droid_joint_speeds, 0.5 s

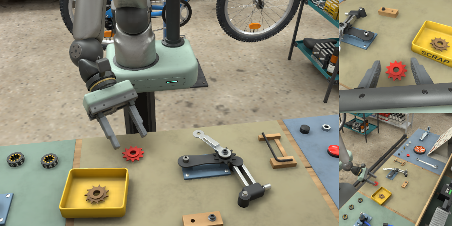R joints 13 19 -6 129 -72 -39 -141, 568 -39 926, 74 36 -57, 44 -90 0, 56. Torso joints 440. Base. Camera 1128 -21 1426, -78 10 -62, 13 99 -1

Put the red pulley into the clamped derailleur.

[-0.01, 0.07, 0.00, -0.01, 0.09, -0.01, -0.09, 0.49, 0.000, 0.000, 0.000, 0.000]
